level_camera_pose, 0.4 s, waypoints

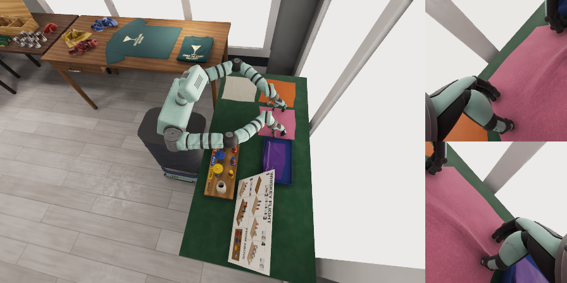R 364 1116 669, 4 100 -1, 98 -4 -21, 40, tips 13 12 104, 18 64 105, 3 65 105. L 403 1117 860, 4 100 -1, -98 4 20, 48, tips 12 -4 104, 18 -65 105, 3 -64 105. Base. Camera 1129, -5 87 49, 100 6 0
R591779417504600499598496479040t500500500i500500500m500500500 L601779465504600499402504520048t500500500i500500500m500500500 B500500500

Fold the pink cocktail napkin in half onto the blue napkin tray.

R592780417504600499597496478019t500505500i500496500m500496500 L602780465505600499402505521040t501494500i500505500m500504500 B501500500
